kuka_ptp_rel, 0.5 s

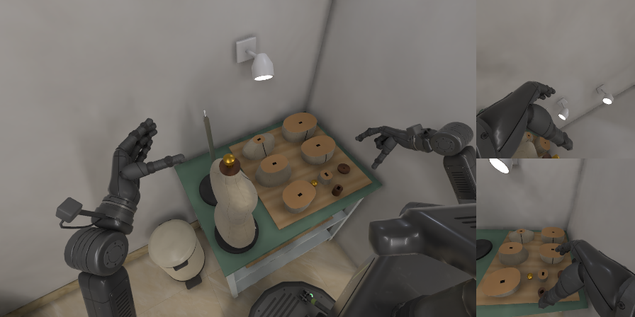R joints -40 36 81 135 79 -83 40, 231 -481 988, 32 38 -87, 77 -64 0, 96, tips 15 -12 123, 23 105 124, 6 106 125, -10 40 76, -21 38 76. L joints 59 28 -19 107 80 -49 80, 510 49 1270, -10 -99 10, -99 10 -3, 96, tips 15 12 123, 21 -106 124, 4 -106 125, -13 -107 122, -28 -104 102. Torso joints 270. Base. Camera 164 170 1640, 44 -41 -80, -72 -70 -3

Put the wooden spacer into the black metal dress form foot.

R: PTP_REL {A1 1.12, A2 1.31, A3 -5.55, A4 -0.10, A5 -6.60, A6 2.71, A7 4.80}
R: GRIP(83.7)
R: SET_thumb({thumb_x 0.2, thumb_y 9.9, thumb_z 1.0})
R: SET_index({index_x 0.3, index_y -14.0, index_z 1.3})
R: SET_middle({middle_x 0.4, middle_y -11.3, middle_z 0.0})
R: SET_ring({ring_x -0.1, ring_y 1.1, ring_z -3.4})
R: SET_little({little_x -0.3, little_y 1.2, little_z -2.9})
L: PTP_REL {A1 3.84, A2 0.50, A3 -0.34, A4 -5.54, A5 5.24, A6 -2.88, A7 -12.03}
